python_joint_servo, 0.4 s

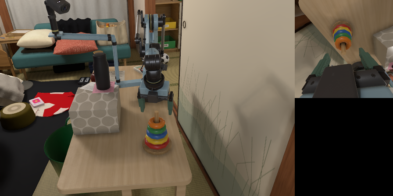R joints 12 29 100 3 105 13, 408 -74 827, -23 11 -97, -42 -91 0, 94. Camera 1140 -246 1308, -85 16 -50, 20 98 -3
arm.servo_j([0.209, 0.512, 1.749, 0.057, 1.825, 0.227])
arm.gripper.move(0.094)

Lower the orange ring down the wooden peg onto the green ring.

arm.servo_j([0.211, 0.354, 1.570, 0.057, 1.826, 0.225])
